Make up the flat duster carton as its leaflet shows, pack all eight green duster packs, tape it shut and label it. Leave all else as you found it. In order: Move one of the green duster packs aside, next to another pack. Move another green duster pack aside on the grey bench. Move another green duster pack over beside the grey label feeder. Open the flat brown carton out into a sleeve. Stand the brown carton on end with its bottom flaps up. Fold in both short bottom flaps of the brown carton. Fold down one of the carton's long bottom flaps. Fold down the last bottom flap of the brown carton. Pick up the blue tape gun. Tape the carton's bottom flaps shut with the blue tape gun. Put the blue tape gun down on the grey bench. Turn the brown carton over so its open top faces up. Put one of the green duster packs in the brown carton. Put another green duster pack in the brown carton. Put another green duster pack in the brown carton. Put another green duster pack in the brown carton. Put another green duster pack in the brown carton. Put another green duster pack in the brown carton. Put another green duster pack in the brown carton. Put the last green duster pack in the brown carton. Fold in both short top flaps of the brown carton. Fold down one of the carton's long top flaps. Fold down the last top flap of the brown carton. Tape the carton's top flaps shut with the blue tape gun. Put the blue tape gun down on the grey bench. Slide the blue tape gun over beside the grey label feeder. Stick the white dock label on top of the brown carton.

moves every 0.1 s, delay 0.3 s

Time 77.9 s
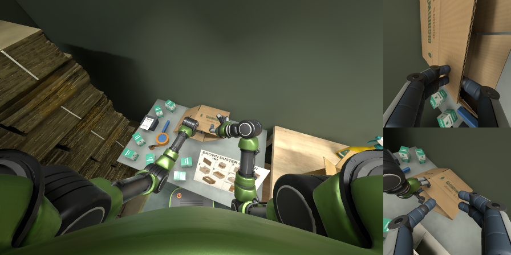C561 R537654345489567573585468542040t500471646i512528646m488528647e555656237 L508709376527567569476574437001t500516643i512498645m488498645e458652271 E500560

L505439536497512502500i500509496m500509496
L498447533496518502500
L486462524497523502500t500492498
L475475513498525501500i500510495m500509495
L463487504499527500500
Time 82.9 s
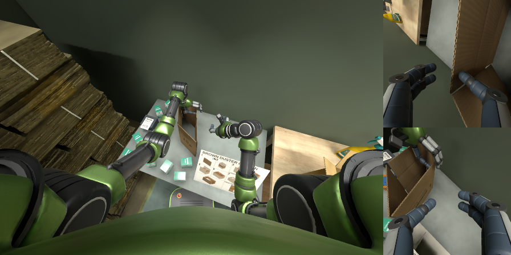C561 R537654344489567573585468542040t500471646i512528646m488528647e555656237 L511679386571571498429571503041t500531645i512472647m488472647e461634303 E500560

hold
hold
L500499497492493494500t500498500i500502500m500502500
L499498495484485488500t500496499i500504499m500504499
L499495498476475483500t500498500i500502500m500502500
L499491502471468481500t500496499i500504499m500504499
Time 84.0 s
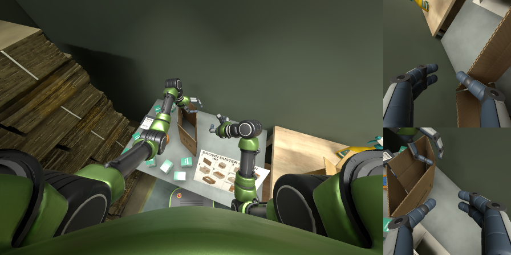C561 R537654344489567573585468542040t500471646i512528646m488528647e555656237 L511672386583555504450578461033t500525645i512475646m488475646e457632306 E500560

L491490525463457496500
L489493523463458499500
L487495520462458501500
L486497516461459502500
L485498512460459503500
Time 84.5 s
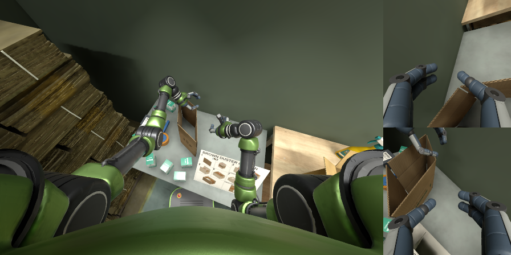C561 R537654344489567573585468542040t500471646i512528646m488528647e555656237 L510667396581552528498550414036t500528646i512474646m488474646e453629309 E500560

L484499509460460504500
L484499505460460505500
L484500501460461505500
L484499498460460505500
L485498496460460504500
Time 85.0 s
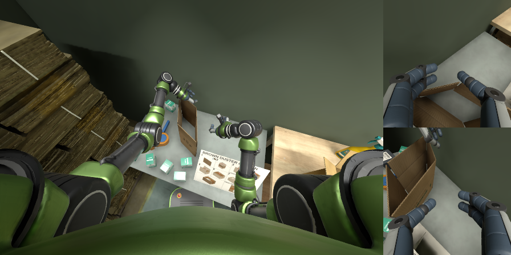C561 R537654344489567573585468542040t500471646i512528646m488528647e555656237 L504666404560572536549503413036t500528646i512474646m488474646e452626313 E500560

L485498494460460504500
L486497493461459503500
L487497494462458503500
L487496496463457502500
L487496498464456502500
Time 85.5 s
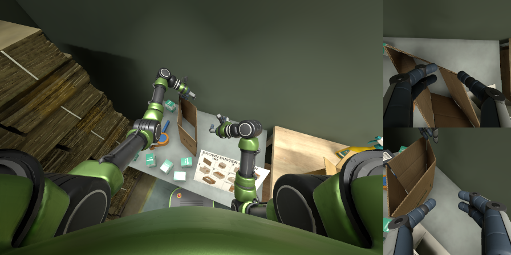C561 R537654344489567573585468542040t500471646i512528646m488528647e555656237 L498666404540589520583473452036t500528646i512474646m488474646e452624315 E500560

L486497501467454501500
L485498505470454500500
L485499508475457499500
L486500510481463499500
L490500507488475499500
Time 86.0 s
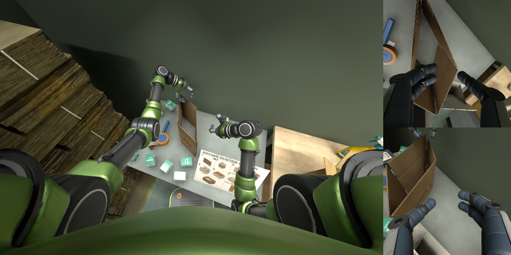C561 R537654344489567573585468542040t500471646i512528646m488528647e555656237 L492666402533594490591470528036t500528646i512474646m488474646e450623316 E500560

hold
hold
hold
hold
hold
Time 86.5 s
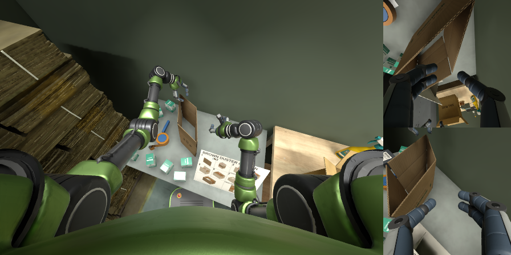C561 R537654344489567573585468542040t500471646i512528646m488528647e555656237 L487666405541590484568482571036t500528646i512474646m488474646e448624315 E500560

hold
hold
L500499498
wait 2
L500499498 B501501499
B506507490
B514517477
B519524468
B518522471
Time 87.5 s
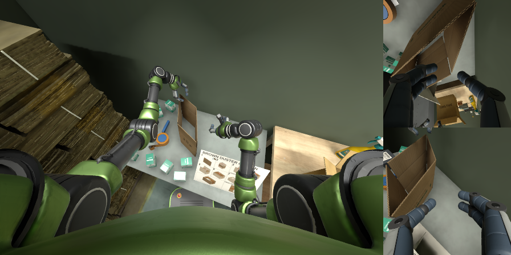C561 R537654344489567573585468542040t500471646i512528646m488528647e555656237 L487666405541590484567483572036t500528646i512474646m488474646e448624315 E500560

B510512484
hold
hold
hold
hold
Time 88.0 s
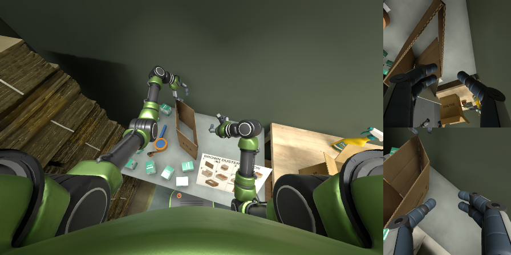C561 R537655344489567573585468542040t500471646i512528646m488528647e557656235 L488667405541590483567483572036t500528646i512474646m488474646e451623313 E500560

hold
hold
hold
hold
hold
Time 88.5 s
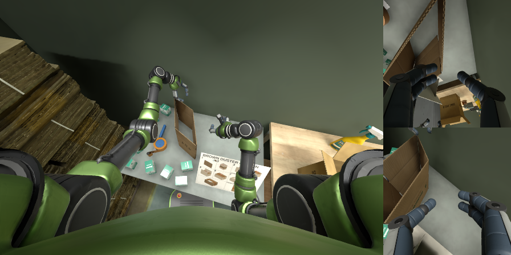C560 R536654345489567574585468542040t500471646i512528646m488528647e553656239 L486665406540590484567482572036t500528646i512474646m488474646e446624317 E500560

hold
L502498496
hold
hold
R494504499504493491500t500502499m500499500 L499504500
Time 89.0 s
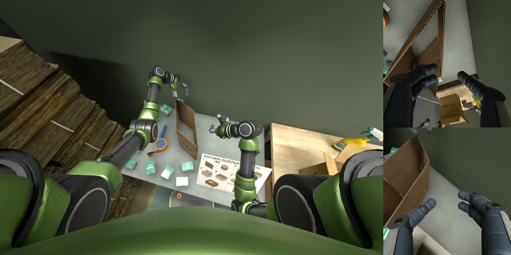C561 R537654344489567573585468542040t500471646i512528646m488528647e555656236 L487666405541590484567482572036t500528646i512474646m488474646e448624314 E500560

R490509497508484482500t500506498i500496499m500496499 L500507499
R486513493512475472500t500502500i500499500m500498500 L501511498
R483514492514469467500t500506499i500496500m500495499 L501514497
R481514491514465463500t500498501i500500501m500501500 L501516497
R480512491514462462500 L501517498
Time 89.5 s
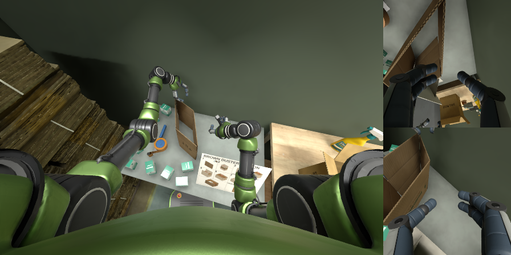C561 R536655344489566574582464544039t500472645i512528646m488527647e555656236 L487666405541590484567483572036t500528646i512474646m488474646e448624315 E500560

R480510492513461461500t500497501 L501516499
R481508492512461461500 L501514499
R481506492511461461500
R481504493510461461500
R481502494510460461500
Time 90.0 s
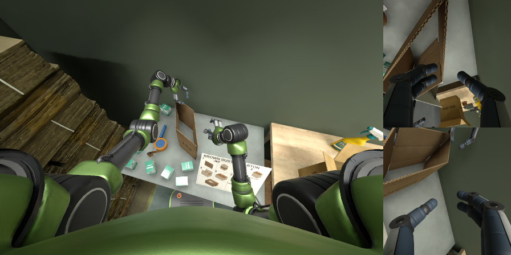C561 R529660342484558580532426559035t500473645i512526647m488525646e557656233 L487672405541590484567483572036t500528646i512474646m488474646e448624315 E500560

R481501495509460460500
R481500496507461460500
R480500497506461459500
R478500497504461459500
R477502496503461459500
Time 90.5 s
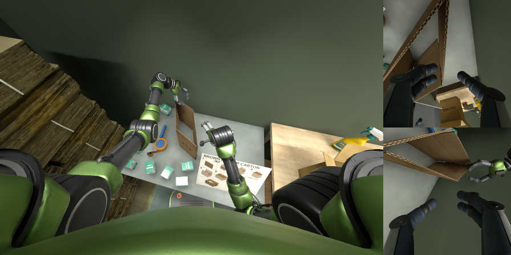C561 R521662340471558576453422542036t500473646i512526647m488526646e559656234 L488675405541590484567483572036t500528646i512474646m488474646e449624315 E500560

R475504495500461459500
R475508492498461460500
R475512489495461460500
R475516486493460460500
R476519483491461460500
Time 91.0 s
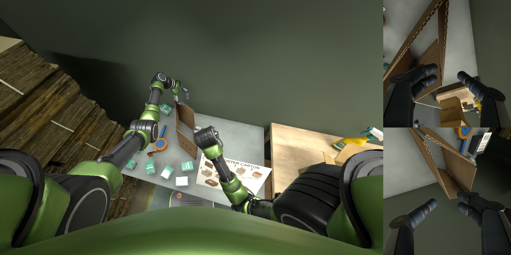C561 R512663338469572563408461499036t500473646i512526647m488526646e557657241 L488675405541590484567483572036t500528646i512474646m488474646e449624314 E500560

R479521480489462461500
R483521480489466465500
R488518482490472471500
R493512487493481481500
hold
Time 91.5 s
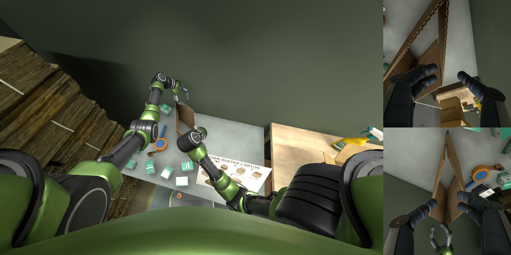C561 R503669334483588544411505455036t500473646i512526647m488526646e552656246 L488675405541590484567483572036t500528646i512474646m488474646e449624314 E500560

R499503496
hold
hold
hold
R500510499t500504500i500496500m500497501 L500510498t500496500i500504500m500504500
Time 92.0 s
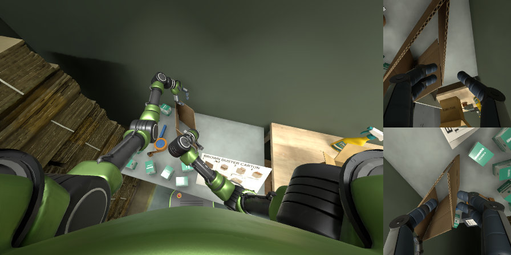C561 R500675328501595531434524429036t500473646i512526647m488526646e551656247 L488675405541590484567483572036t500528646i512474646m488474646e449624314 E500560

R500521499t500503499i500497499m500499500 L499521497t500497499i500502500m500502500
R501530498501501500500t500509498i500493499m500494499 L499530497t500491498i500506499m500506499
R501531498t500505500i500495500m500495500 L499531497t500495500i500504500m500505500
R501523498 L499523497
R500513499t500503501i500496501m500496501 Lt500497501i500503501m500504501
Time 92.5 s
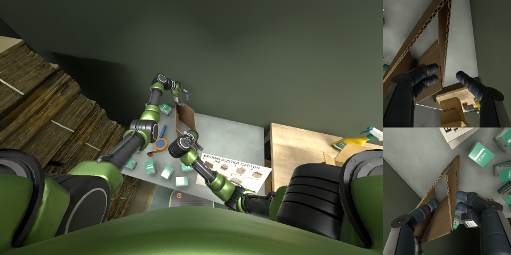C561 R500679328501595531434524429031t500476645i512524646m488525647e551656247 L488679405541590484567483572031t500525645i512476646m488476646e449624315 E500560

Rt500504500i500495500m500495500 Lt500496500i500504500m500504500
Rt500505500i500495500m500495500 L500501498t500496500i500504500m500505500
Rt500505500i500494500m500494500 Lt500496500i500505500m500505500
Rt500504500i500495500m500495500 Lt500496500i500505500m500505500
Rt500505500i500495500m500495500 Lt500496500i500505500m500505500
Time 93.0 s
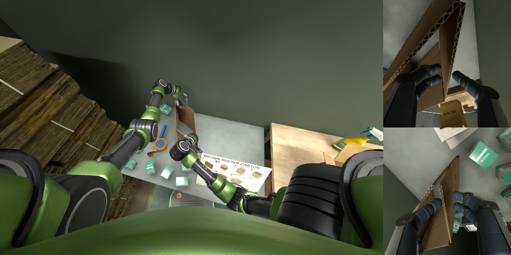C561 R500686328501595532433524430017t500483645i512517647m488518647e553657245 L487686404541590484567482572018t500518645i512482646m488483647e448624315 E500560

Rt500505500i500494500m500495500 Lt500496500i500505500m500505500
Rt500505500i500495500m500495500 Lt500496500i500505500m500505500
Rt500505500i500494500m500495500 Lt500496500i500505500m500505500
Rt500499500i500499500m500494500 Lt500496500i500505500m500505500
Rt500506497i500494497m500496498 Lt500499500i500501500m500501500
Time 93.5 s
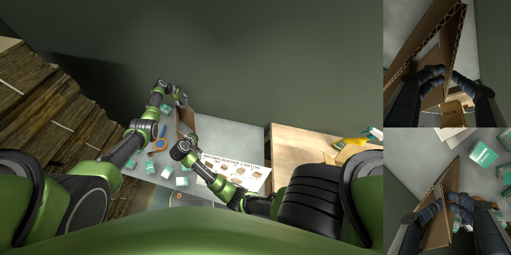C561 R500686328501595532433524430003t500489646i512510647m488510647e553657245 L487687404541590484567483572005t500512645i512489647m488490647e449623315 E500560

Rt500513493i500489494m500492495 Lt500493496i500506497m500505497
Rt500519490i500486493m500489493 Lt500487493i500510495m500510495
Rt500517491i500487494m500489495 Lt500484492i500513494m500513494
R500499499500499500500 L501498499m500512494
R497499501500494500500t500516492 L507498499501495500500
R493499503500489500500m500489495 L513498500501489500500
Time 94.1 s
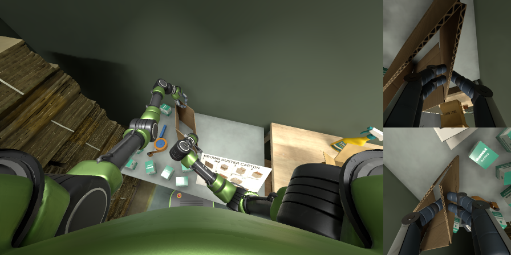C561 R500686328501595532433524430000t500491645i512507646m488507646e553657245 L487687404541590484567483572000t500509645i512492646m488493646e449623315 E500560

R490500505500485500500 L518499500501484500500m500511495
R488500507500483500500 L520499499500482500500
R488500510500482500500 L520500498501482499500
R488500512500482501500 L519500497501483499500
R489501513499483501500 L517500495502484499500
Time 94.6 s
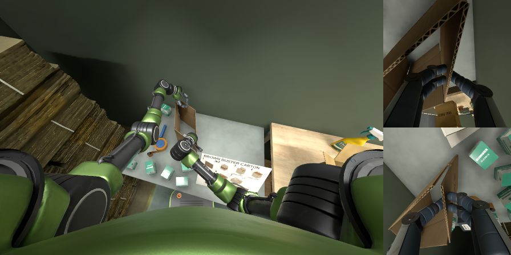C561 R498686329498595531440524424000t500491645i512507646m488506646e554657245 L490686405542590488561482577000t500509645i512493646m488494646e450627312 E500560

R489501513499485502500 L514501494502485499500
R490501513498486502500 L513502492502486499500i500509495m500513494
R491501513498488502500i500485494m500491496 L511502491503488499500
R493501513497490501500 L509501490503490499500i500507496
R495500512498492501500 L507500491503492499500
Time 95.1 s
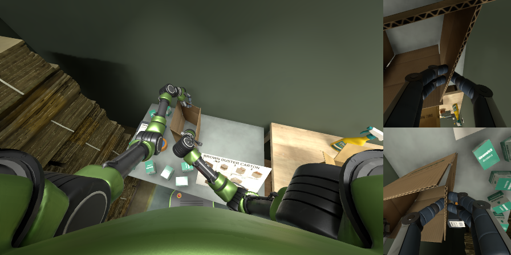C561 R493686334491595529458522412000t500492644i512509647m488506646e553657245 L497686405544590499542481589000t500509645i512495646m488493646e453634304 E500560

R497499509498494501500 L505499492503494499500
R498499506499495501500t500512495i500488495m500493497 L504500493t500488495i500506498m500510496
R500498506t500504498i500496498m500498499 L501502490501498500500t500496498i500502499m500503498
R502497508t500499500i500501500m500501500 L499503487500500501500t500501500i500499500m500499500
R503497511500499500500t500498500i500502500m500502500 L496504484500502503500t500502500i500498500m500498500
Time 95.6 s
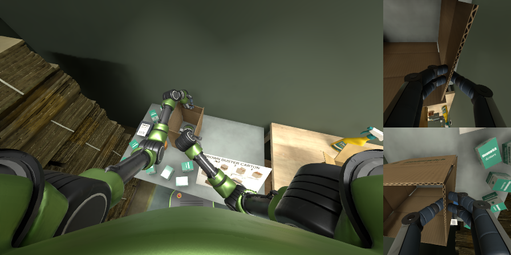C561 R491686338486596523470518406000t500492644i512509647m488506646e551656248 L501686402545589508529477593000t500509645i512494645m488493646e455640296 E500560

R504498514499499500500t500500499i500499500m500499500 L495504483499504505500t500499499i500499500m500499500
R505500516499499501500t500499499i500499499m500500499 L494505483499506507500t500499499i500498500m500498500
R505502517498498501500t500496500i500500499m500502499 L495506483498508509500t500500499i500496500m500496500
R506504517497498501500t500488501i500508498m500512499 L494506483498510511500t500508499i500487501m500487501
R506505517497497501500t500495501i500502498m500506499 L494506483498512513500t500502499i500493501m500494501
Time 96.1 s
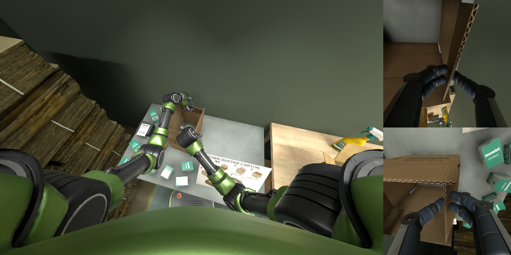C561 R491686341485596522473517405005t500490645i512514648m488510647e550656250 L500687399544589510529476593004t500514646i512493645m488492646e454643292 E500560

R506507516496497501500t500491501i500507498m500512499 L492507483498514515500t500509498i500488501m500488500
R506509515495497501500t500494500m500510499 L492508484497516517500t500503499i500494501m500495500
R505510514495496502500t500494500m500509500 L492508485497517519500t500508498i500490500m500490499
R505512512494496502500m500501501 L492508487497519521500m500494500
R504513511493495502500i500497500m500497501 L493509488496521523500t500506499i500492500m500492500
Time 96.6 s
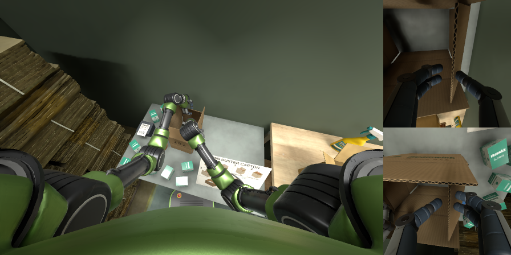C561 R493687348483597517476512404022t500482645i512523647m488519646e548656254 L498689393531595503544483588024t500524646i512483646m488482647e455644291 E500560

R504514510492495502500i500496500 L493508490496523525500t500506500i500492500m500493500
R503514509491494502500i500495500 L494507492496525528500t500505500m500494500
R503513508491494503500i500494500 L494505494496525528500t500506501i500493500m500493500
R502512506493495502500i500493500 L495505494497519522500t500505501
R502510504 L495506493t500506501i500494500m500494500
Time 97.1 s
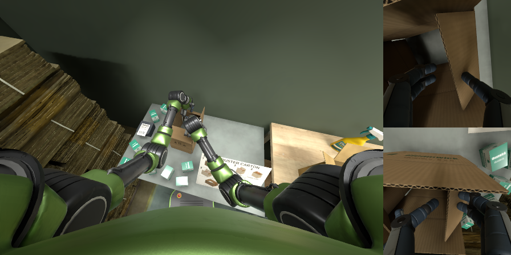C561 R494691353479598507481503402033t500476645i512528646m488524646e546655260 L494692388503600496567501574047t500536644i512471647m488471646e458641294 E500560

R502509503498499501500i500493500 L495507493
R501509502 L494508492t500506501i500494500m500494500
R501509502i500494500 L494509492t500505501
R501510503i500494500 L494509493t500506501i500494500m500494500
R501510503500500500500 L495509493t500505500
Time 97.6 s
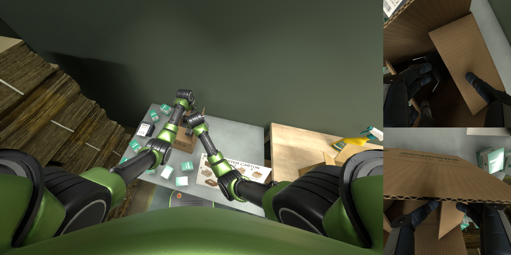C561 R495695355477597497487494401031t500476645i512525646m488523646e545654264 L492694386477597496579521558063t500543645i512463647m488463646e463639296 E500560

R501510502499500500500 L495509494500501500500t500506500i500494500m500494500
R501510501 L495509494t500505500m500496500
R501510501 L495509494t500507500i500494500m500494500
R501510500 L495509495500500500500m500496500
R501509500 L496509495500500500500
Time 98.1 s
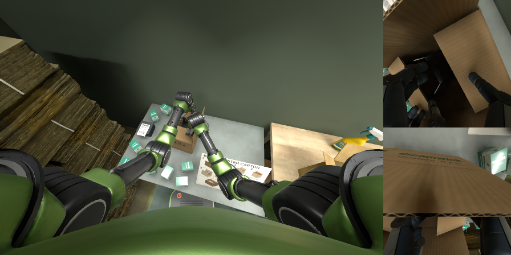C561 R495698357476597496487493401030t500476645i512523647m488523646e545654265 L490696384477597495579522557075t500549645i512457647m488457646e462640294 E500560

R500507500500500500500 L497507496
Ri500496499
R500503499 Lt500499500
hold
Ri500497499 Lt500497500
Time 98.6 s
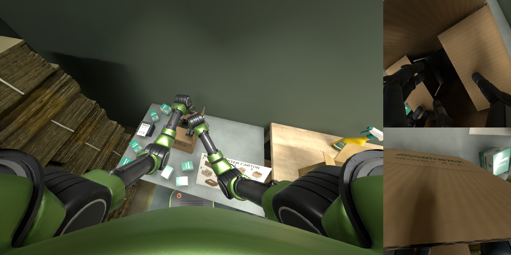C561 R496701357476597495487492401030t500476645i512522647m488523646e545653266 L488699383477597497579520558088t500556645i512450647m488451647e460642292 E500560

Lt500497500
Ri500498499 L499502499t500499500i500497500m500497500
R500503499 L498504498500500500500
R500505499i500499499 L497505497t500502500i500495500m500495500
R501506500499500500500i500499500 L496505495501500500500t500503501m500496500
Ri500500501 L495504494501501500500t500504501i500496500m500496500
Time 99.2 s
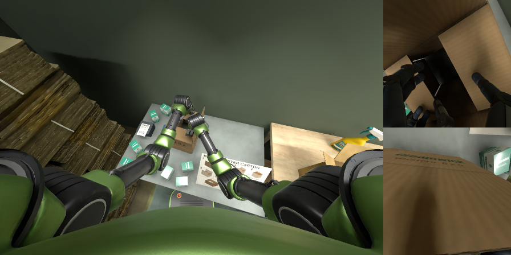C561 R495702357476597495487491401029t500476645i512521646m488523646e544653265 L488700382478597497579520558087t500555645i512450647m488450647e460642291 E500560

R501503501 L495504494502501499500t500505501i500496500m500496500
L495504493t500505500i500495500m500495500
R501501501i500500501 L495503493502500499500t500505500i500495500m500495500
L495503493502500499500t500506500i500494500m500494500
R501501501i500499500 L495503493502500499500t500506500m500495500
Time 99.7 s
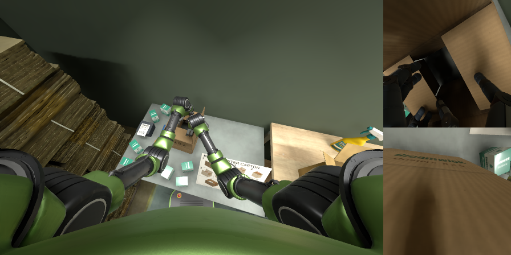C561 R496703358476597494487491401030t500476645i512522646m488523646e544653266 L487701381479598499580518558099t500560646i512444647m488444647e459644289 E500560

R501501501 L495502493502501499500t500506500i500494500m500494500
R501501502 L495503493503501498500t500505500
R502501502i500498499 L495503493503500498500t500506499i500494500m500494500
L495503493504500498500
R502501501 L495503493504500498500t500506499i500495500m500495500
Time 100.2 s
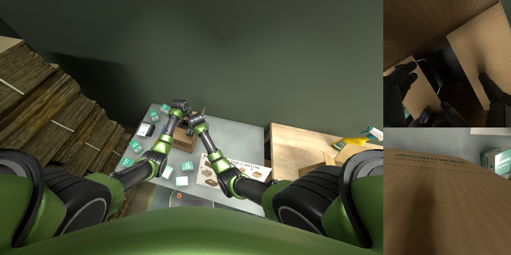C561 R496703358476597494487490401031t500476645i512524647m488523646e544653267 L485702379481598502580514559115t500569645i512436647m488436647e457646285 E500560

R501500501 L495503493504501498500
R501500501 L495504492504501497500t500503500i500497500m500497500
R501500501i500498500 L495504493505501497500
R501501501 L495505493505500497500t500499501
R501501501 L496503494t500496502
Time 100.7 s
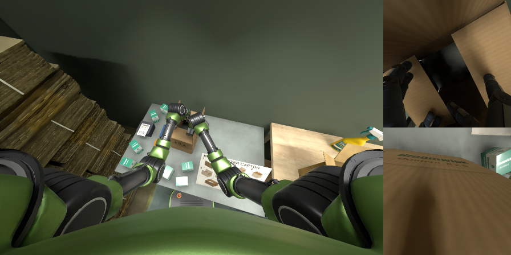C561 R496703359476597494487490401031t500476645i512523646m488523646e544653267 L483703377484598508580508559126t500578644i512428647m488428647e455649279 E500560

R501501501 Lt500494502
Lt500493503
L499502498t500493503
L499502498t500494502
Lt500494502
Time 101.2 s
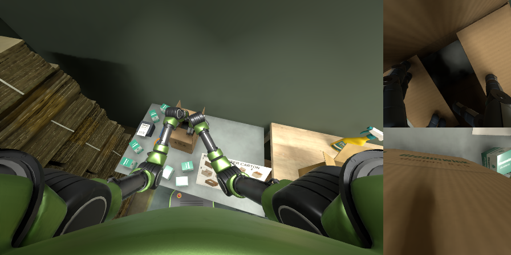C561 R496703360476597494487490401031t500476645i512523646m488523646e544653268 L482704375488598513580502560126t500581644i512427647m488427647e453652273 E500560

Lt500494502
hold
R500498499i500498500
R500486499
R500470499
R500454499i500500501 Lm500501500
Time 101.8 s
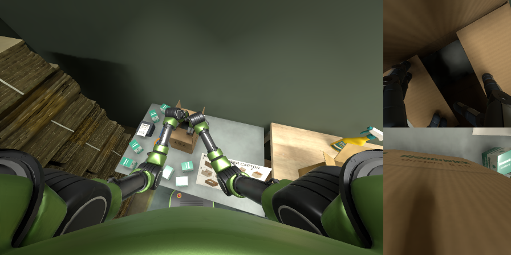C561 R497703360476597494487490401030t500476645i512523646m488523646e544653268 L482704375488598514580501560126t500575645i512427647m488427647e452652273 E500560

R501445500500502502500t500504500i500496500m500496500
R508443501498513510500i500495500 Lt500498501
R516445504496526519500t500504500i500494500m500495500 Lt500499500
R523446505493538527500t500504500i500495500m500495500
R527447505491544532500t500504500i500495500m500496500
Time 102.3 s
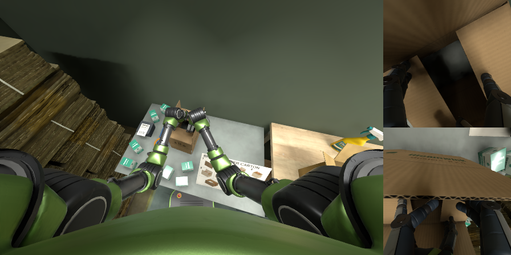C561 R497692360476597494487491401029t500476645i512521647m488523646e543652269 L482704375488598514580502560126t500573646i512427647m488427646e453652273 E500560

R528447505490546534500t500504500i500494500m500495500 Lt500500501
R528447504489546536500t500504500i500495500m500495500
R527448503489546536500t500504500i500495500m500495500
R527450503488545537500t500504500i500494500m500495500 Lt500501500
R528454503487545537500t500504500i500494500m500495500 Lt500501499
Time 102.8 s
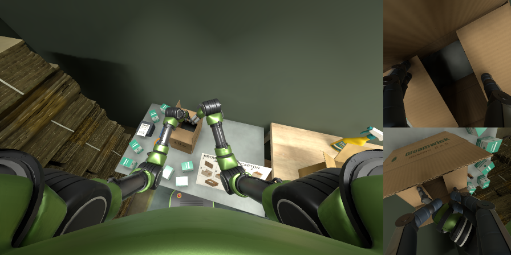C561 R504671363444583506450472418015t500483645i512513647m488516646e548653268 L482704375488598513580502560126t500573646i512427647m488427646e453652273 E500560

R528457503486544538500t500504500m500495500 Lm500501501
R529461503484543539500t500504500m500495500
R529465502483542539500t500504500m500495500 Lt500501499
R530470501482542539500t500504500
R529476501480541539500t500501499i500498499m500498499
